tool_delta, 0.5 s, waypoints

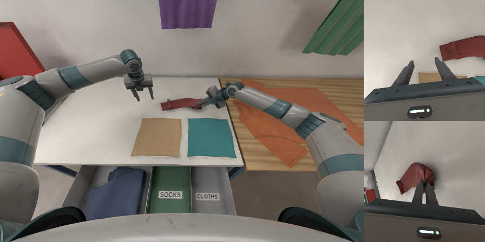R 117 581 600, -58 73 35, 63 68 -38, 9. L -219 497 569, -5 97 25, 98 0 18, 71. Base. Head 0 51. Camera 794, 0 79 62, 100 0 0

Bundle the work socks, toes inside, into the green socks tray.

R500526487504500500496 L500500500 B500500500
